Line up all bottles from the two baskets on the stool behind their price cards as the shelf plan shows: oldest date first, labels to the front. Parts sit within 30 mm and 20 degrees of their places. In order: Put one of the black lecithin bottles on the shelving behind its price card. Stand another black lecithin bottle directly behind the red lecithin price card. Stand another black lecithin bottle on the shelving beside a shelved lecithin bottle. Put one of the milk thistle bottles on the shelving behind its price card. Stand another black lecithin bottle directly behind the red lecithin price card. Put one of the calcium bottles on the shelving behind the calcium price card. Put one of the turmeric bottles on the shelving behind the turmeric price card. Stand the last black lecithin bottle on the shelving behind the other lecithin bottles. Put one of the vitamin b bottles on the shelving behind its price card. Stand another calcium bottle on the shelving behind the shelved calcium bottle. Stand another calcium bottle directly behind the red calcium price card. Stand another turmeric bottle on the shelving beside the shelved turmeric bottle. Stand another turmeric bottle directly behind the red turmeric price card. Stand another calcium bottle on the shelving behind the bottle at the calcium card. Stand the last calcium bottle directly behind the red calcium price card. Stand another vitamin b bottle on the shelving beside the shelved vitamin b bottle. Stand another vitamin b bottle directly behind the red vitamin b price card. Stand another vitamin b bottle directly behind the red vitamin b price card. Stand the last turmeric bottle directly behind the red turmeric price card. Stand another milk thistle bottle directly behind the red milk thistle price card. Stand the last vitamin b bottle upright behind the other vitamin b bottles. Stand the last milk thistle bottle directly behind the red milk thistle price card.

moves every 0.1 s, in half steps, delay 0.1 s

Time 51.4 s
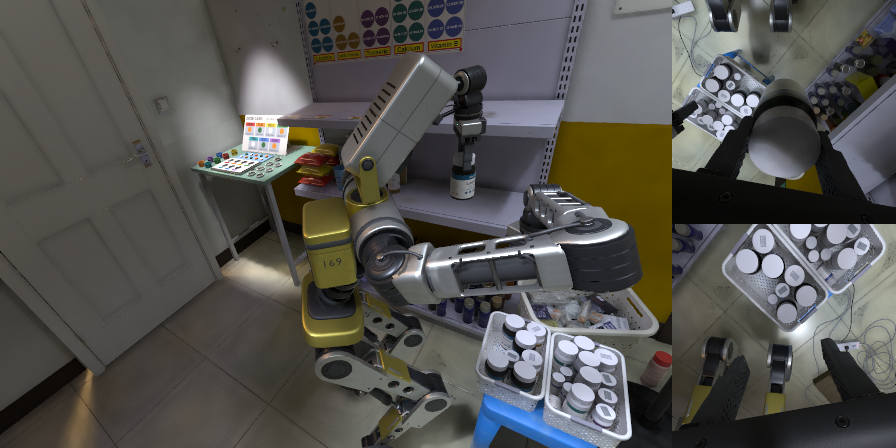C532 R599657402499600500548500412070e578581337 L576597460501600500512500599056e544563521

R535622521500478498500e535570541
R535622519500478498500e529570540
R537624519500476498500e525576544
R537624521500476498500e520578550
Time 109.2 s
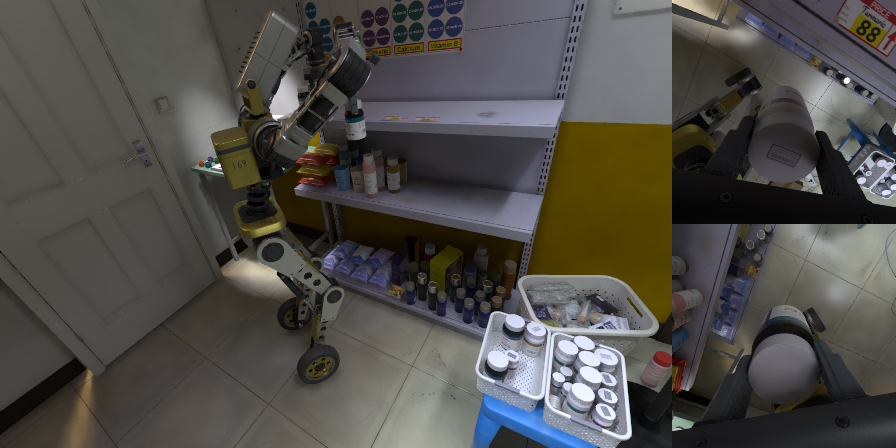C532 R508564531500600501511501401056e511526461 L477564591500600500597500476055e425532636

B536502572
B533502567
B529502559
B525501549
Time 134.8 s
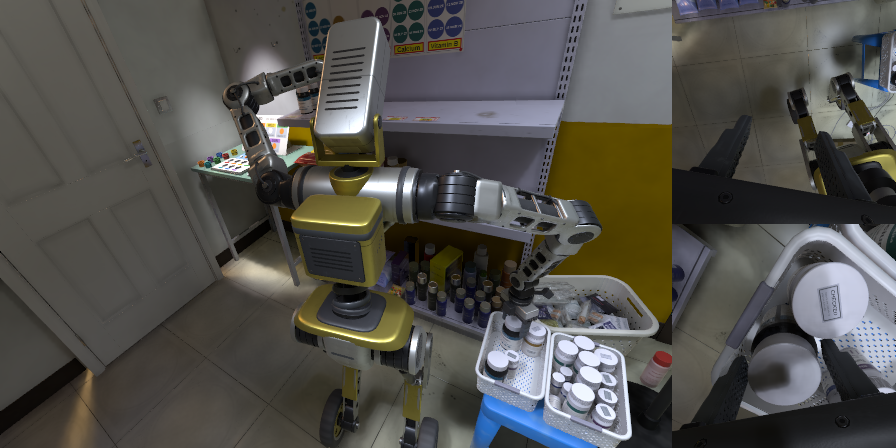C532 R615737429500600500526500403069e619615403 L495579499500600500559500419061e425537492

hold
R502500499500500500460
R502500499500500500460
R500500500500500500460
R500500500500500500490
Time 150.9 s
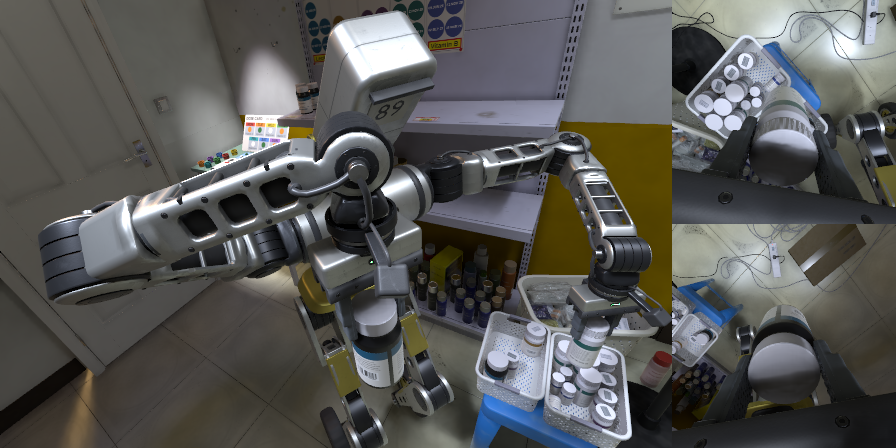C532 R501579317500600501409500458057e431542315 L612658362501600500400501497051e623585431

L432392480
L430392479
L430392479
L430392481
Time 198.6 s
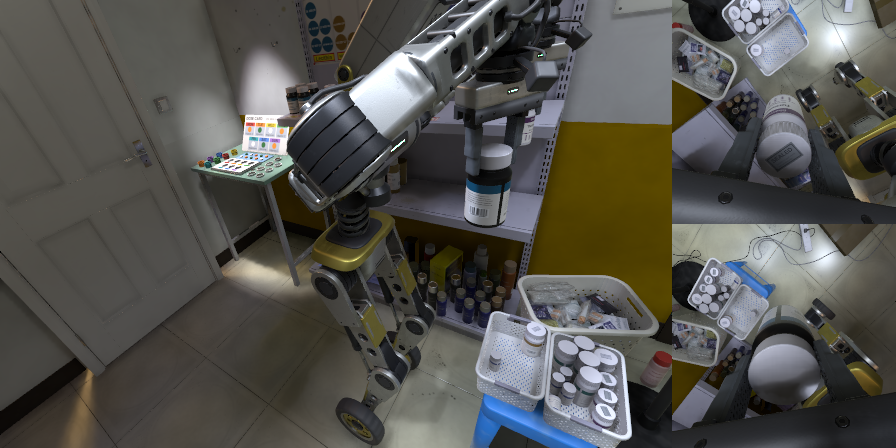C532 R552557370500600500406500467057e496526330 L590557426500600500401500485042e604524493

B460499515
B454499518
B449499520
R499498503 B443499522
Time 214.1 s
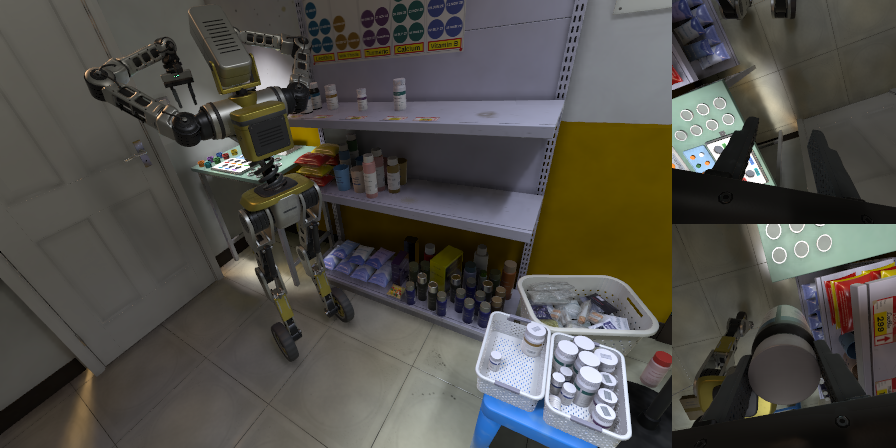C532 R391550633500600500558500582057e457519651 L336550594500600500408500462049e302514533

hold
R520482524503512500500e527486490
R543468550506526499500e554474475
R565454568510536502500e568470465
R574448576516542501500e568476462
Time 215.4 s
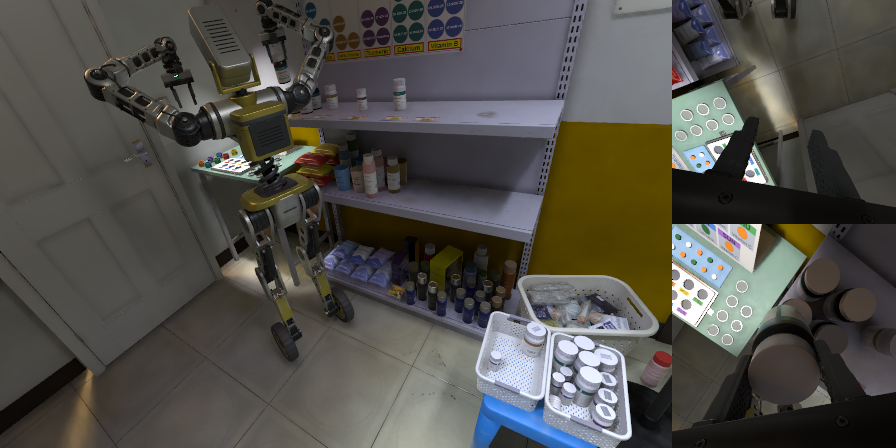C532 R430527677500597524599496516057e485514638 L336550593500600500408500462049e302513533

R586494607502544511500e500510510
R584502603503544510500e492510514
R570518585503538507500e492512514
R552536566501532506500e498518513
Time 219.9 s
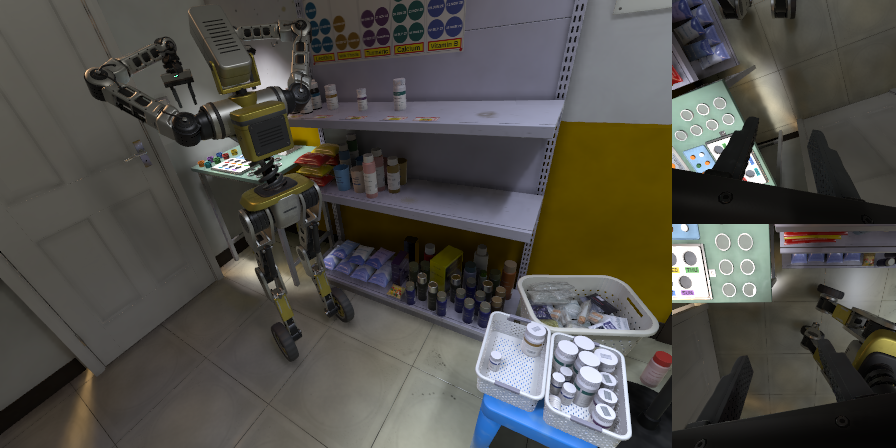C532 R391549633500600499593500463064e462504638 L336550593500600500408500462049e302513533

B497500489
B496500483
B495500478
R502500501 B493500473
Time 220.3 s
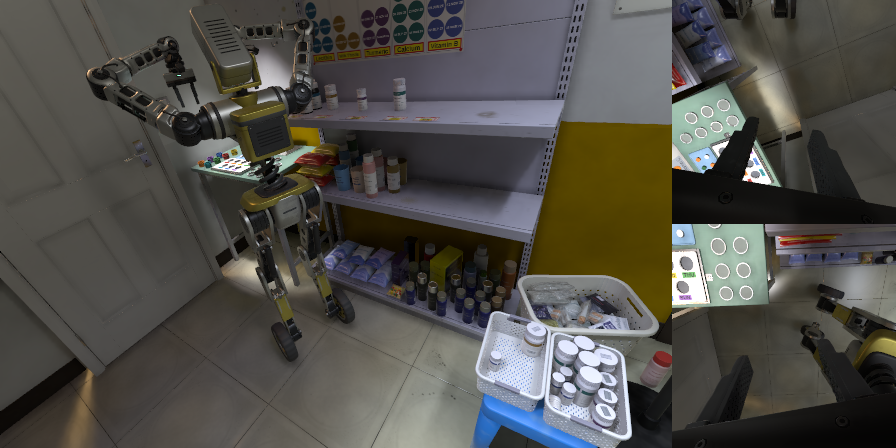C532 R395549633500600499591500459064e465504636 L339550595500600500406500465049e302513535

B491500467
B490501461
B489501456
B488501452
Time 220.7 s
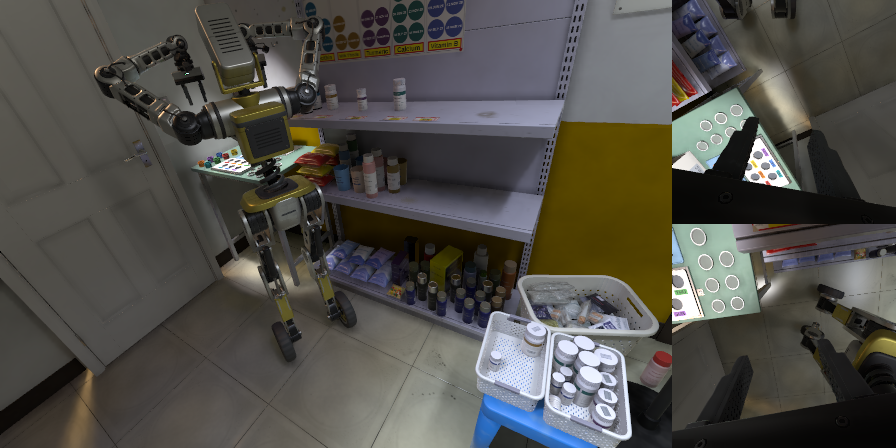C532 R408549631500600499586500448064e479504625 L348550600500600500403500477049e304513546

R500500500500502500500 L502500501 B487500448
B486500443
B484501438
B483501434
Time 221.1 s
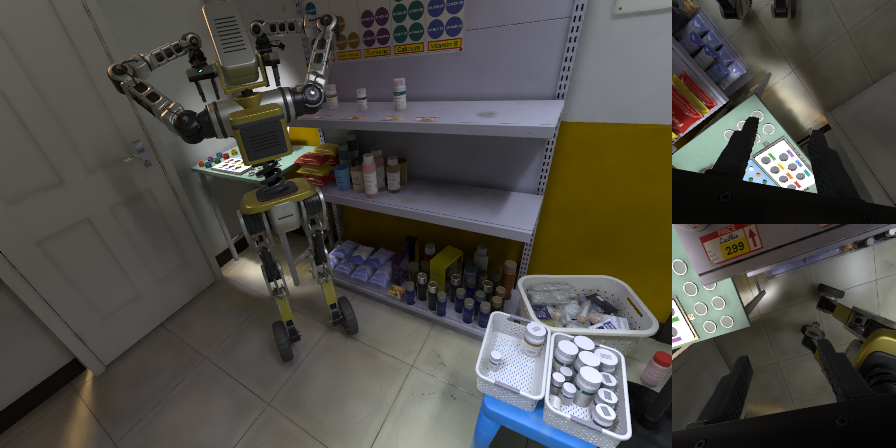C532 R426549626499600499575500434064e495504607 L362550605500600500400500494049e309513559

R501498498 B482501431
B482501428
B481502424
L500500500 B480502421
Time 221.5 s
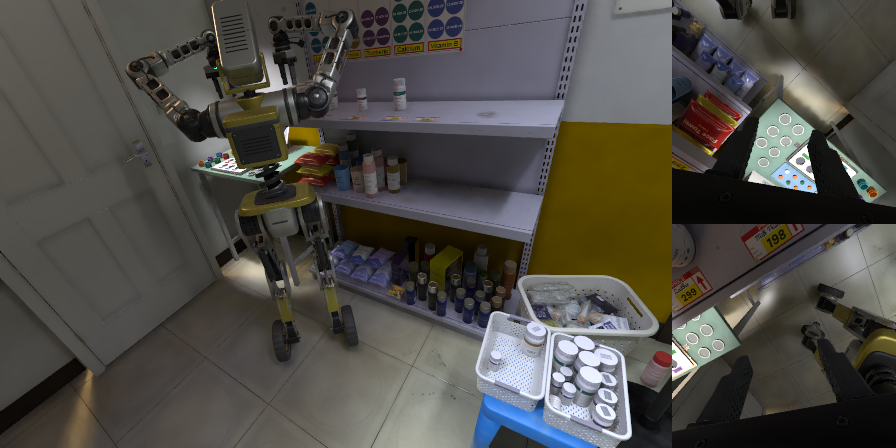C532 R447549614499600500559500419064e511504581 L380550608500600500401500515049e319513574

B479502419
R500500498 B479501418
B479501416
B479502415
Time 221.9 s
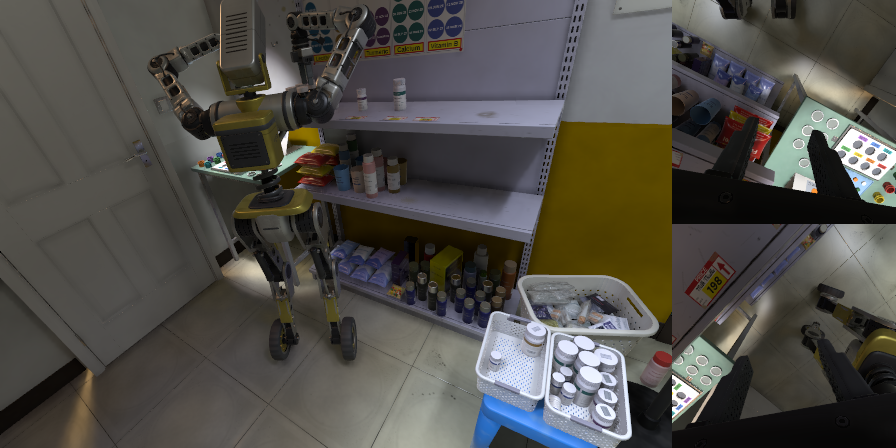C532 R468549596499600500538500407064e521504548 L401550606500600500408500539049e333513589

B478502414
B478502413
B478502413
B478502413
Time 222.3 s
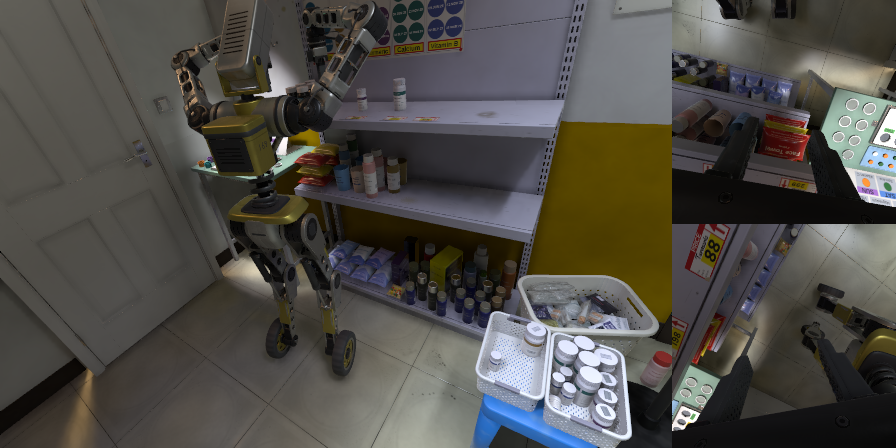C532 R483549572499600500513500401064e523504512 L422549599500600500421500561049e352513599

B478501414
B478501415
B479502416
B479502418
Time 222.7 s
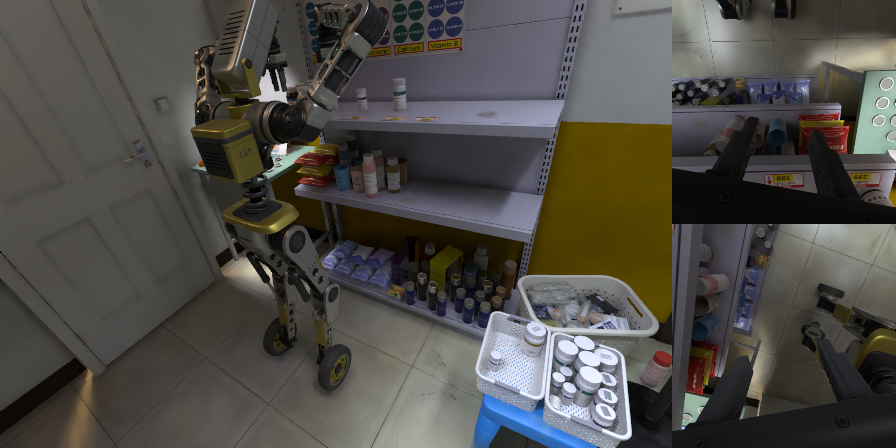C532 R492549545499600500487500401064e516504477 L440549587500600500439500579049e372513605

B480502420
B481501422
B481501425
B482501428
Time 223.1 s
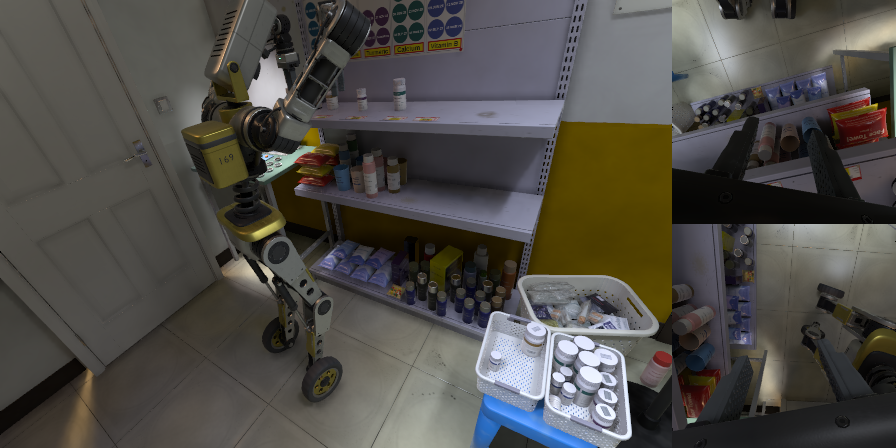C532 R495549519499600500464500407064e502504448 L453550572500600500459500591049e392513605

B483501432
B484501436
B484501440
B485501443
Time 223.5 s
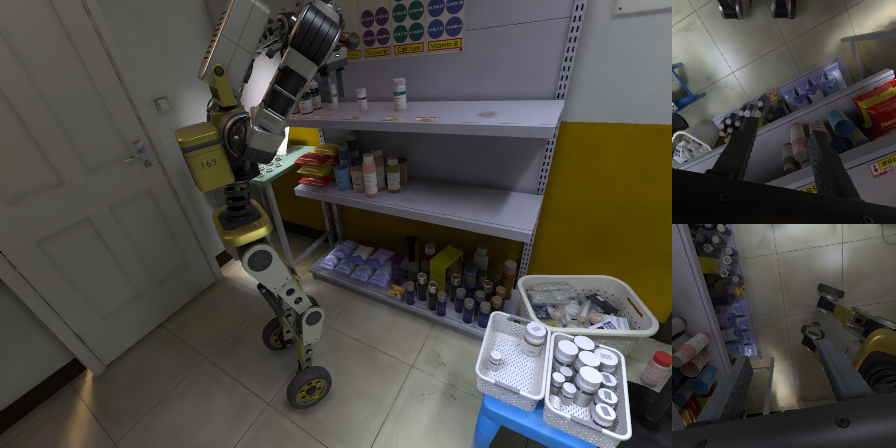C532 R492549498499600500447500415064e485504426 L461550558500600500478500598049e407513602

B487501448
L499500502 B488500453
R501500503 B489500458
B491500463
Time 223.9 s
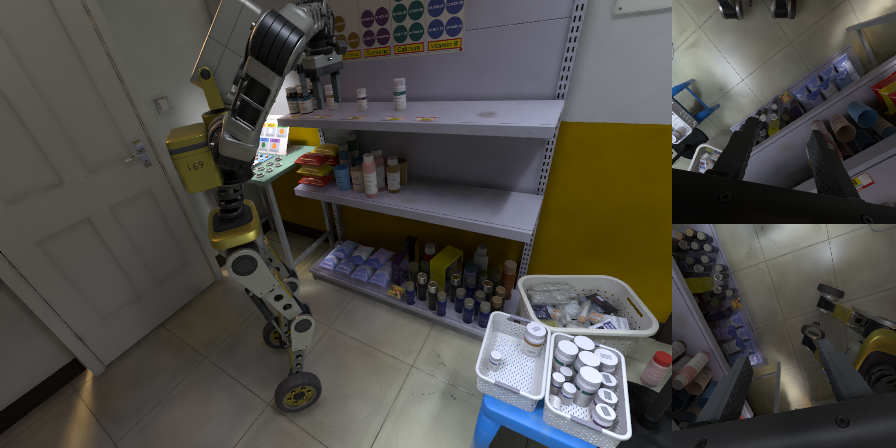C532 R487549484499600500436500423064e473504416 L465550548500600500491500600049e416513599

B492500468
B494500474
B495500480
B496500485
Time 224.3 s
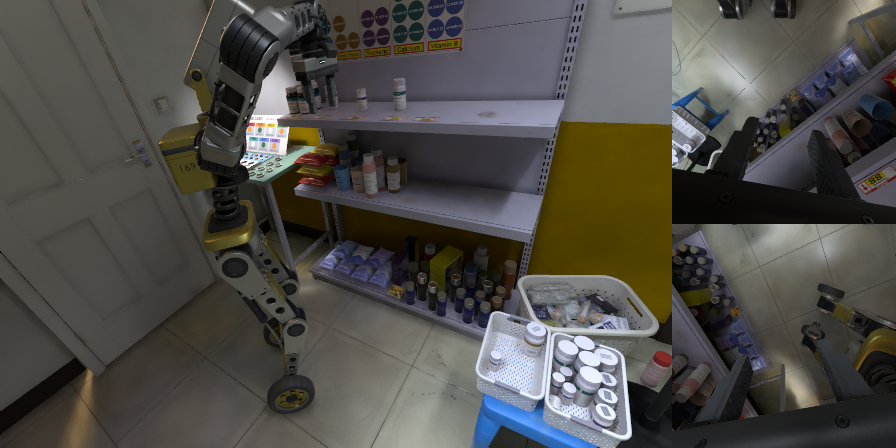C532 R483549474500600501429500429064e460504406 L467549540500600500500500600049e425513595

R502500502500498500500 L500500502 B497500490
hold
B503500495
B509500489
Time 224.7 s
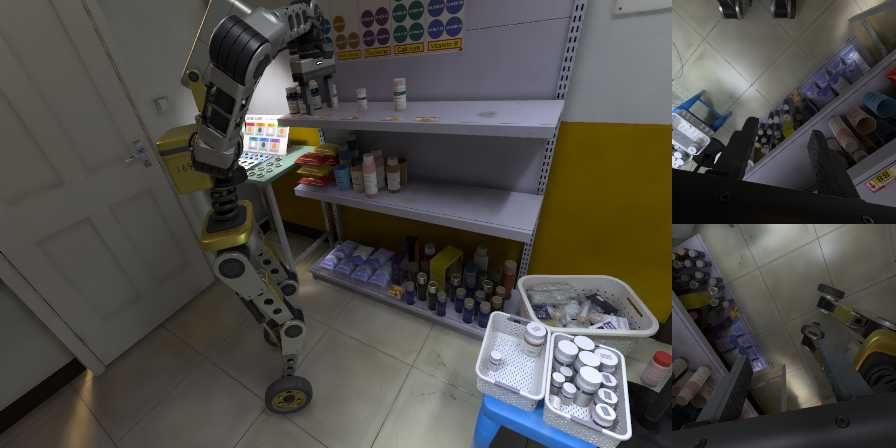C532 R482549473500600501428500430064e458504405 L468549538500600500502500600049e426513594

B516500480
R502502498 B523500471
B529499462
B535499454
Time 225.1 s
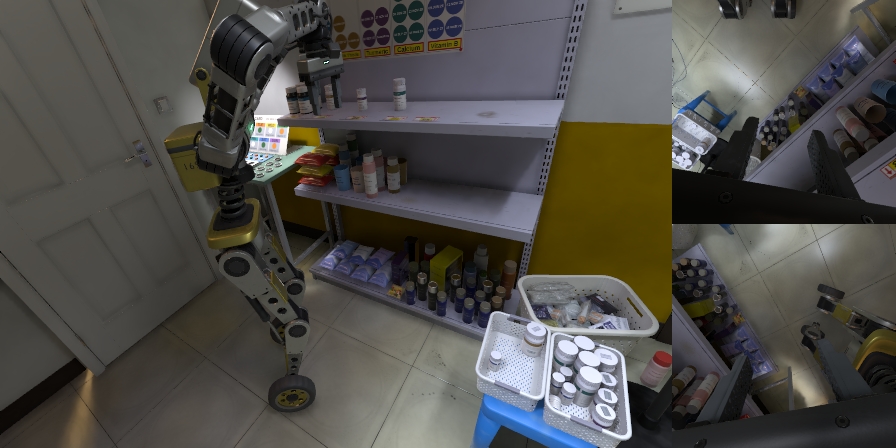C532 R490549467500600501423500436064e460504401 L481549534500600500511500599049e444513593

L502500498 B540498448
B545498441
B550497435
R500500498500502500500 L502500498 B554496430
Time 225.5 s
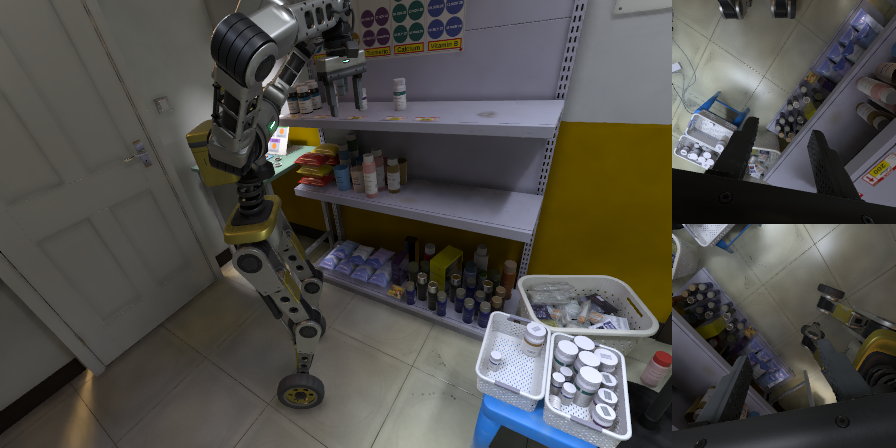C532 R504549453500600501413500451064e463504393 L506549520500600500528500596049e480513585

B557496426
B559496423
R500500498 L500500498 B561496420
B563495418
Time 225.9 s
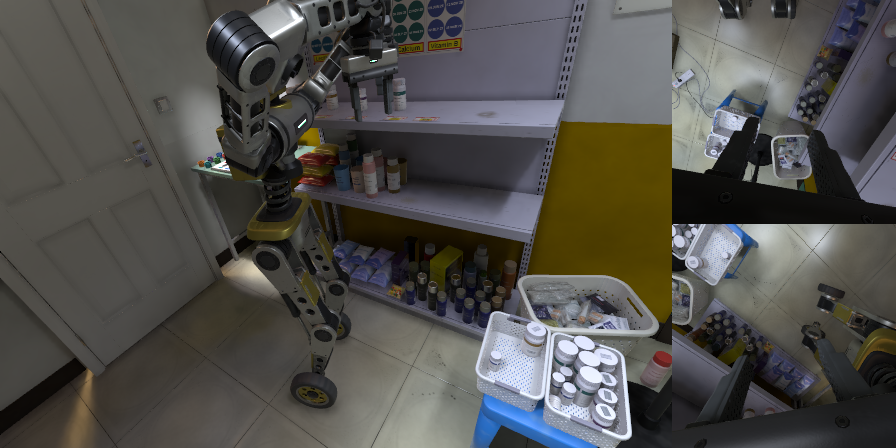C532 R518549431500600501404500473064e465504382 L536549496500600500549500587049e525513565

B564495416
B564495416
B563495418
B561495420
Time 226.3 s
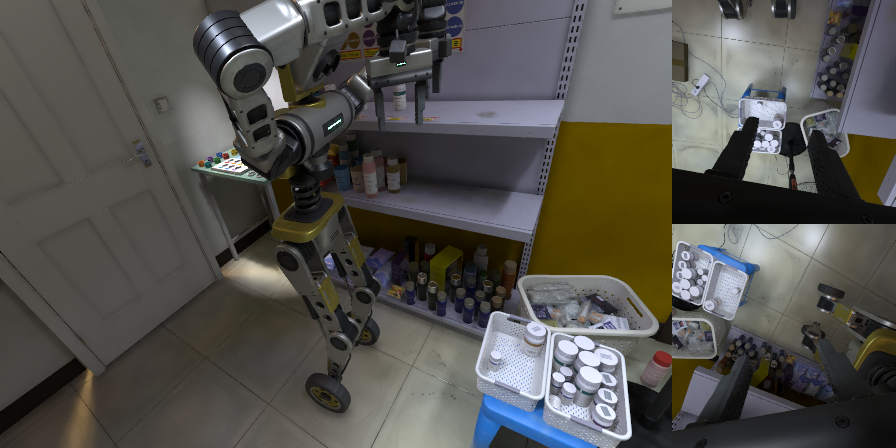C532 R527549404500600501400500497064e464504370 L561549462499600500569500573049e568513532

B559495422
B557496426
B553497431
B549497436
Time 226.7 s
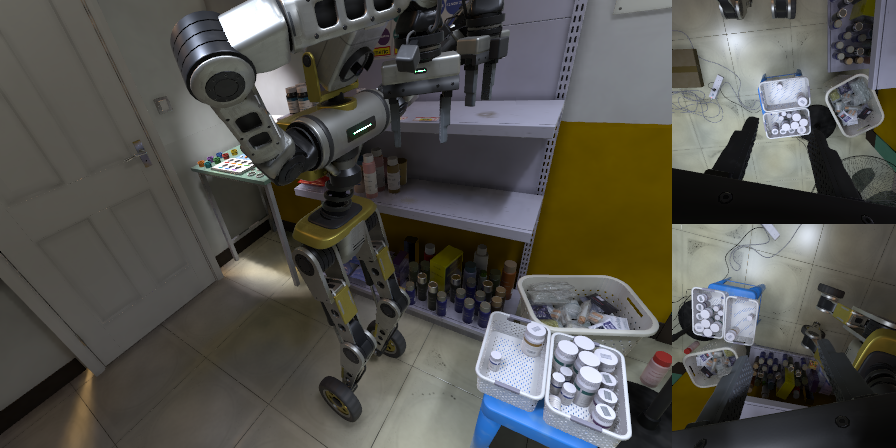C532 R530549378500600501402500519064e460504359 L576549428499600500583500555049e597513494

B544498441
B539498448
B534499456
R500500503 L500500503 B528499464
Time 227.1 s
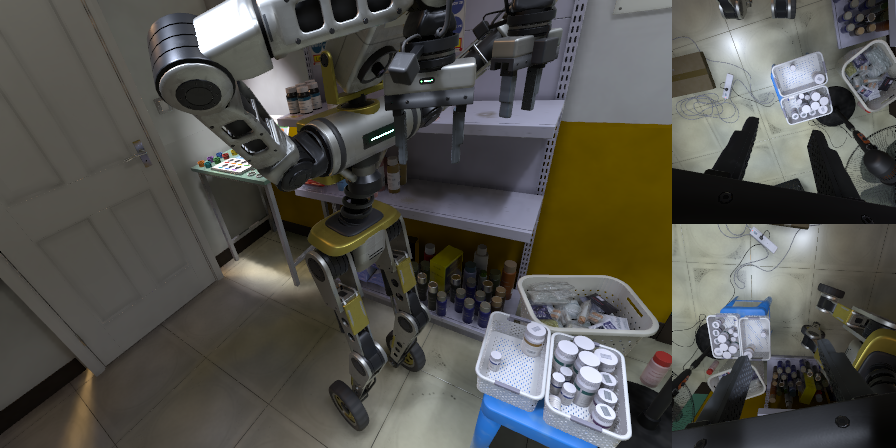C532 R528549362500600501406500533064e457504354 L581549404500600500590500543049e610513470

B522500471
B516500479
B509500488
R502498501500498500500 L501500503
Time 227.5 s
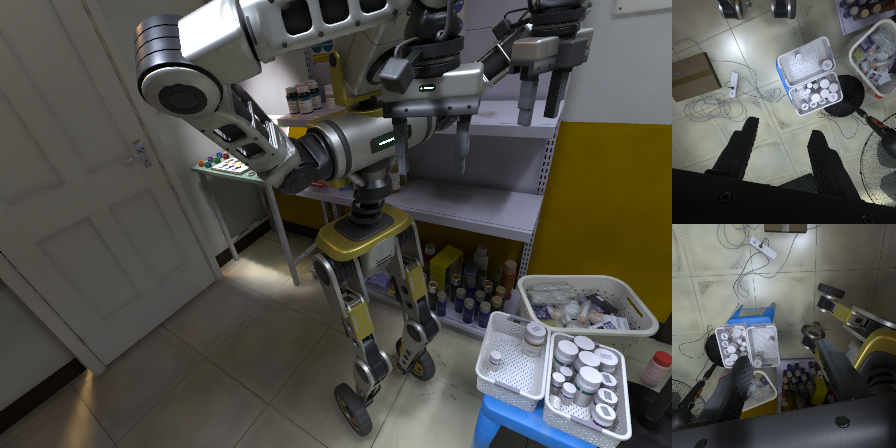C532 R527549353500600501409500541064e455504350 L582550391500600500594500535049e618513451

hold
hold
L500500500
hold
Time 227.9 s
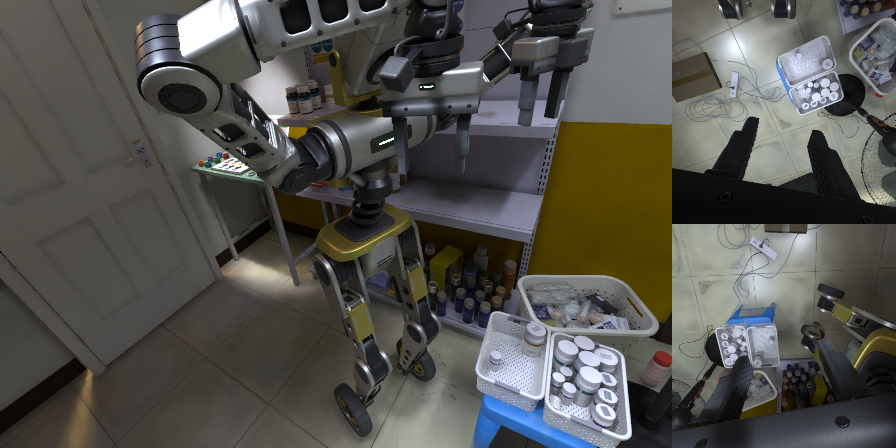C532 R527549353500600501408500540064e455504350 L582550392500600500594500535049e618513451

hold
hold
R500502500 L500504500
R500514500e500514500 L500514500e500514500
R500532500e500532500 L500532500e500532500
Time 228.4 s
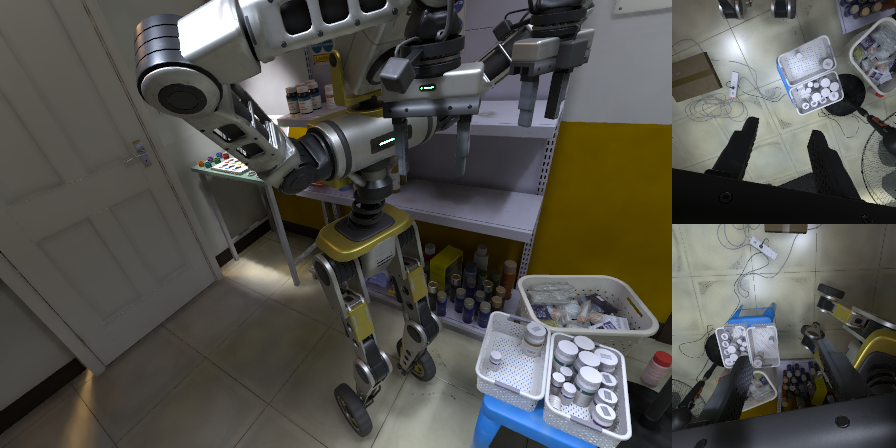C532 R527550353500600501408500540064e455505350 L582551391500600500594500535049e619514451

R500546500e500544500 L500546500e500544500
R500550500e499546497 L500550500e503546499
R500548500e499544497 L500548500e503544499
R500538500e500540500 L500538500e500540500
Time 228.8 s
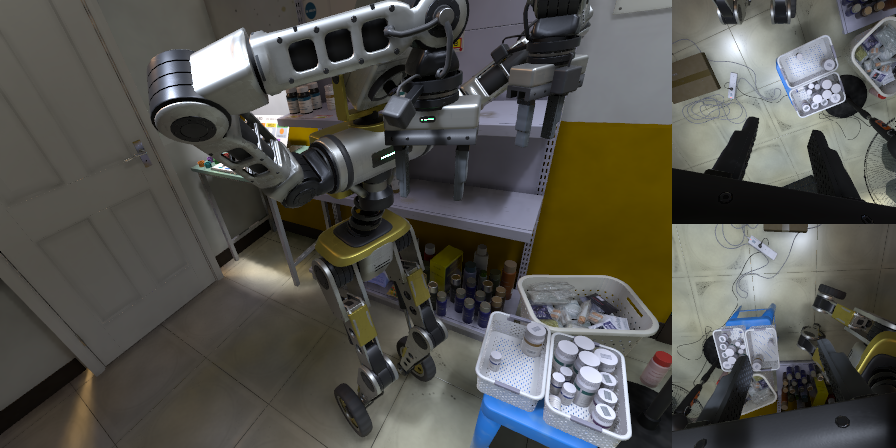C532 R527560353500600501408500540064e455515349 L582561391500600500594500535049e619524451

R500524500e502532504 L500524500e496530499
hold
hold
hold
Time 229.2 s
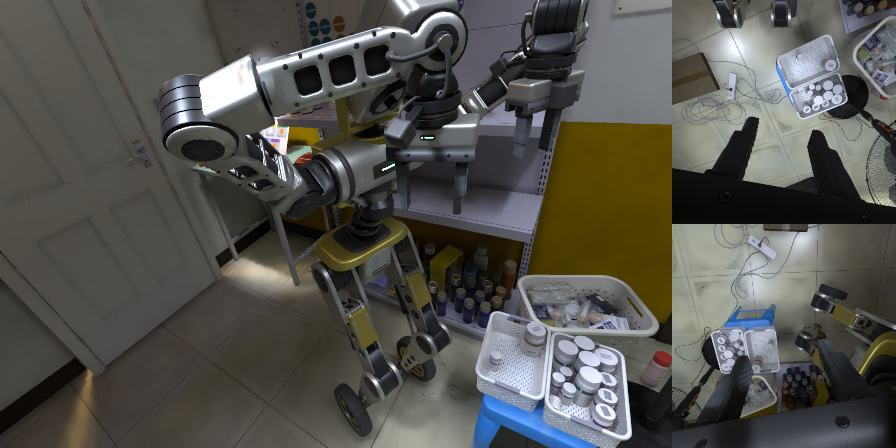C532 R527563353500600501408500540064e455519350 L582564391500600500594500535049e618528451

hold
hold
L504538505500498500496
L506580509
L510612511500496500500e530542513
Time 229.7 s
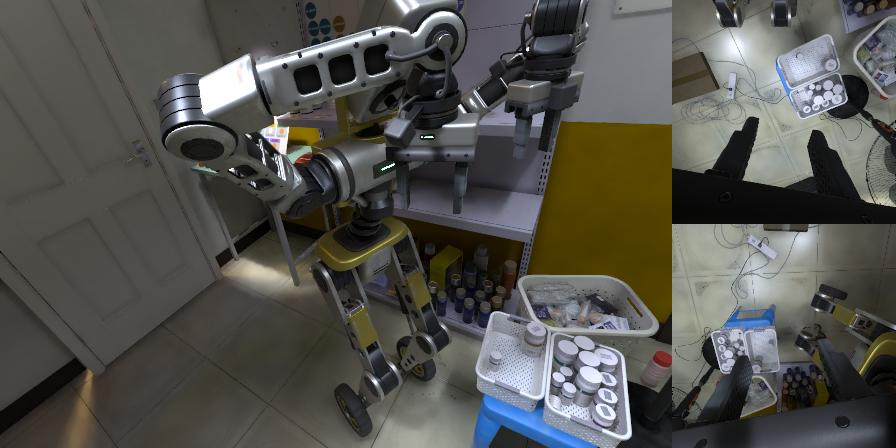C532 R526563353501600501408500540064e455519350 L582570392500600500593500536044e621531452

L510626514500494500500e527544513
L509632515500494500500e528550509
L509632515500496500500e527552503
L510632514500496500500e525552502
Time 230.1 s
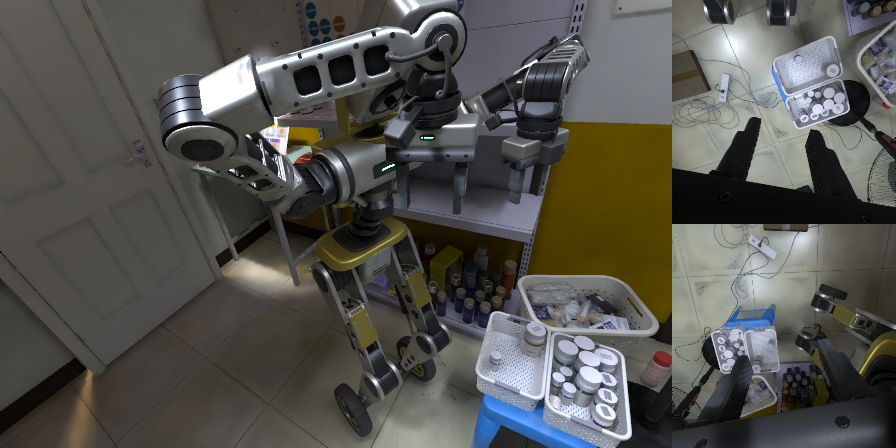C532 R527563353500600501408500540064e455518350 L584597395500600500592500540045e627542454

L510632514499494502500e520554499
L510632514500494500500e517556492
L510632514500496500500e515558488
L510632514498496499500e513560487
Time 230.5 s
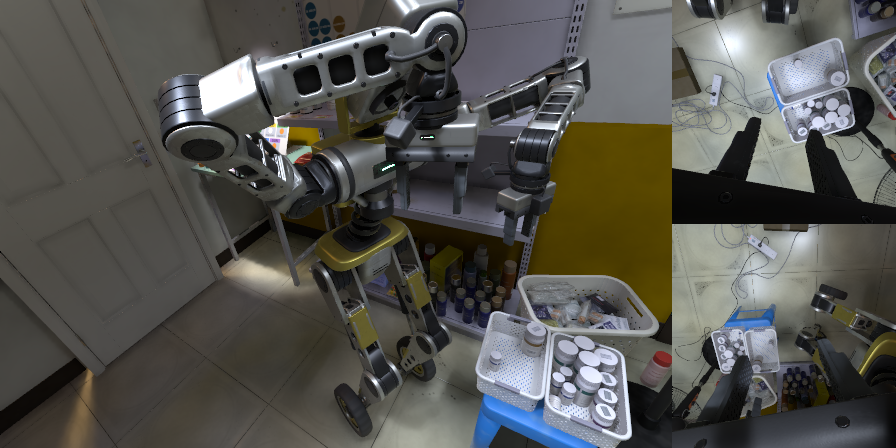C532 R527563353500600501408500540064e455519350 L587625398500600501590500543045e631554452

L509632515498494499500e508562481
L509632515500494500500e504566479
L510632514500496500500e504580486
L510632514498496499500e500588493
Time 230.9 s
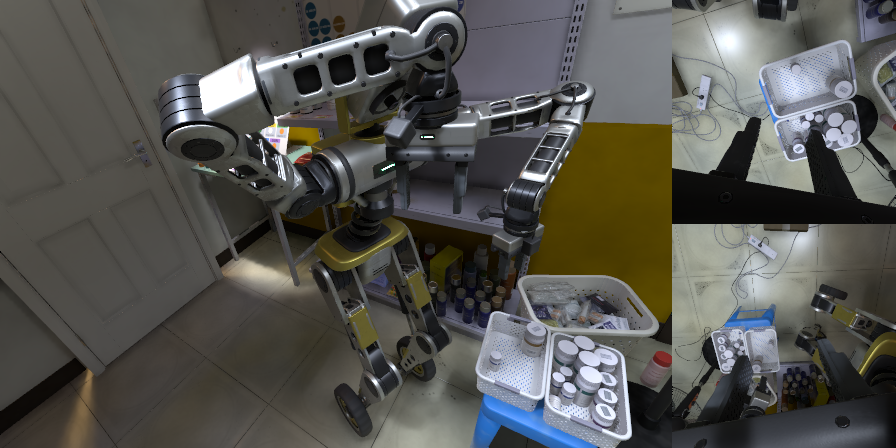C532 R527563353500600501408500540064e455519350 L588654401500600501589500546045e632569448

L510632514498494499500e496588495
L511632512497494501500e490592501
L511632512500494500500e486588500
L512632515500494500500e478580490
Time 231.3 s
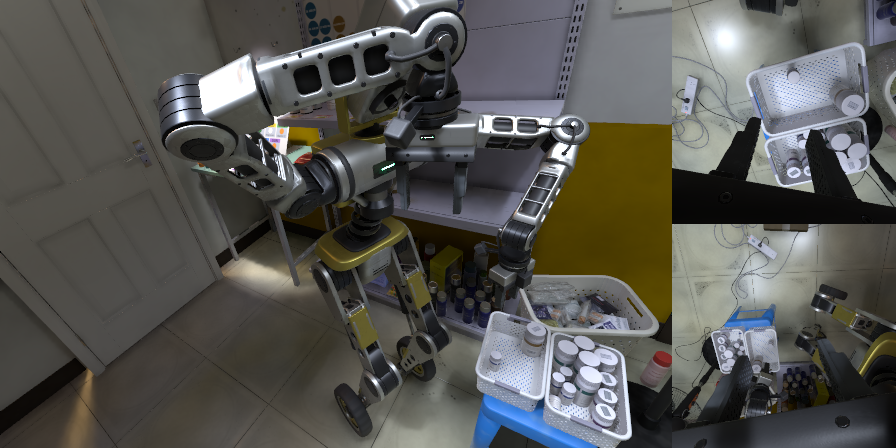C532 R527563353500600501408500540064e455519350 L590683405500600500587500550045e630588447

L510632514498494499500e472574484
L510632514
L511628512498496499500
L511616512500494500500
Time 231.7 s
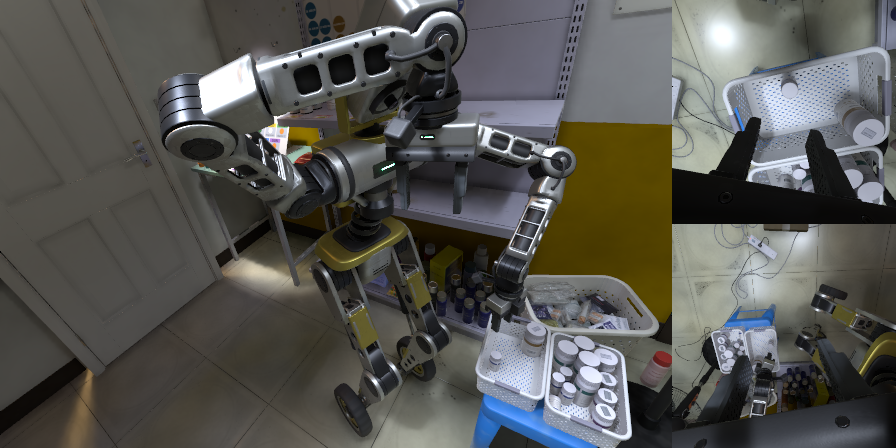C532 R527563353500600501408500540064e455518350 L592712408500600501585500553045e623605443

L509594508
L505552503
L502516501
hold
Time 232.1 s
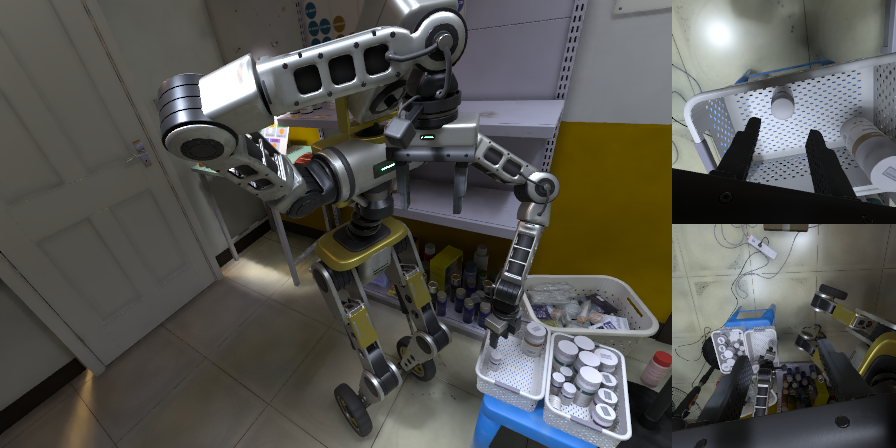C532 R527563353500600501408500540064e455518350 L594728410500600501584500555045e617613441

hold
L501532498498494499500
L501566496498490499500
L498584496
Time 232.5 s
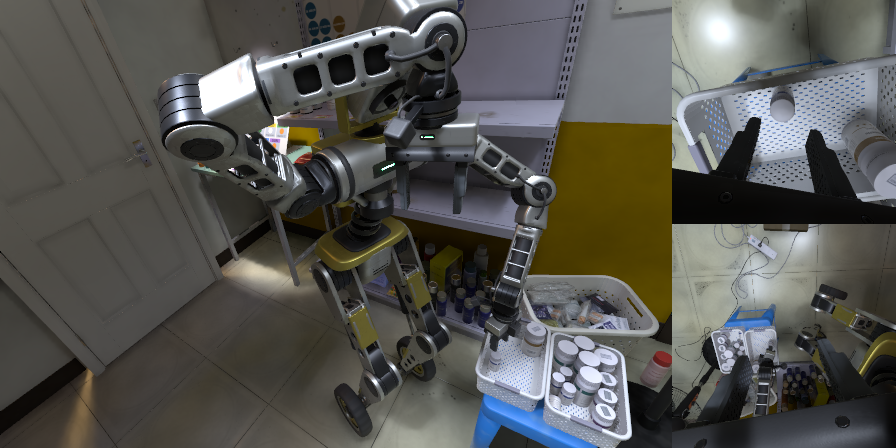C532 R527563353500600501408500540064e455518350 L594735409500600500582500558045e613618440

L499582497e436562496
L500568500e438556503
L501548503498500499500e450540500
L501524498
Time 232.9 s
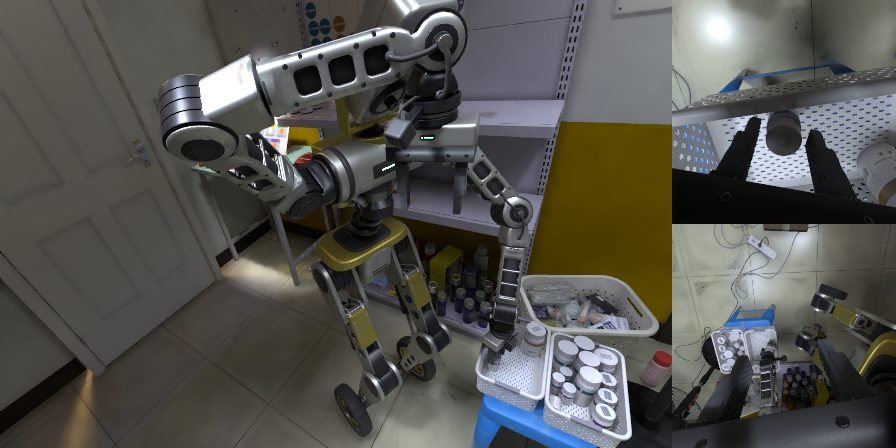C532 R527563353500600501408500540064e455519350 L594749409500600500581500558045e600629439

L500510500
hold
hold
L500498500500500500460
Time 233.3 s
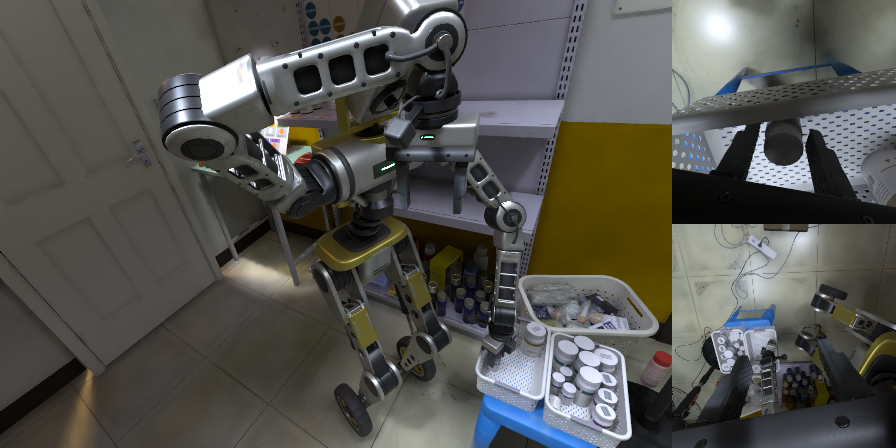C532 R527563353500600501408500540064e455519350 L594751409501600499581500558045e599630439

L501498498500500500460
L501500498500500500460
L500500500500500500490
L499496502500500500490
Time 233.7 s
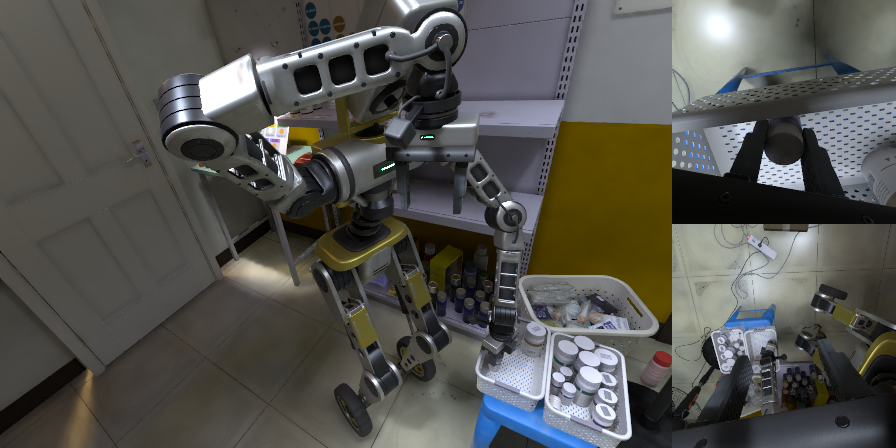C532 R527563353500600501408500540064e455519350 L594750409500600499581500558031e599630439

L500472500500500500490
L501444498
L503412499
L499390502
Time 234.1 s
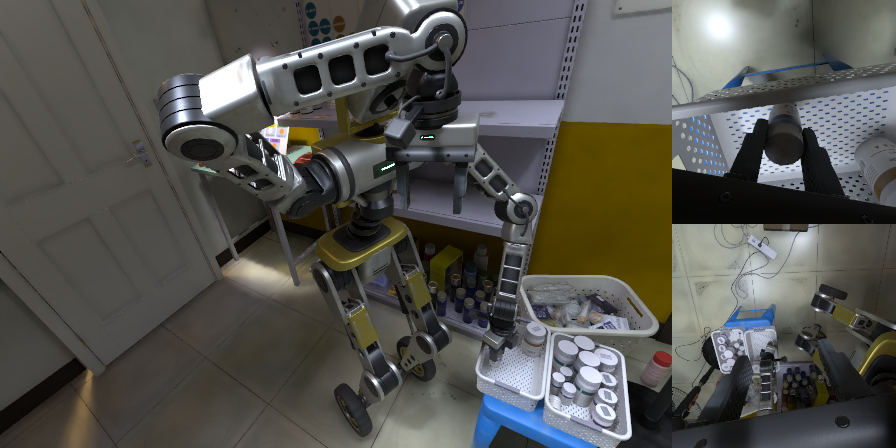C532 R527563353500600501408500540064e455519350 L594739409501600499581500558031e610621441

L500376500
L500370500
L499368497
L496368495
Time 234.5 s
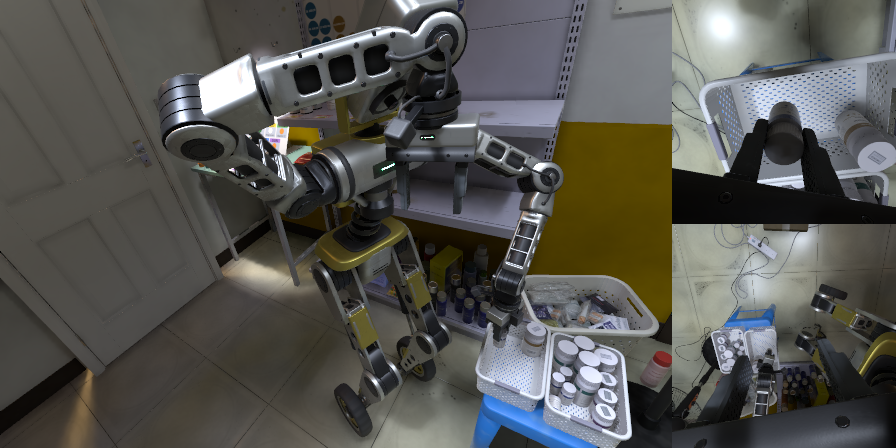C532 R527563353500600501408500540064e455519350 L594715409501600499581500558031e622608446

L494368491
L492368490
L493368488
L492368487502500501500e520432518
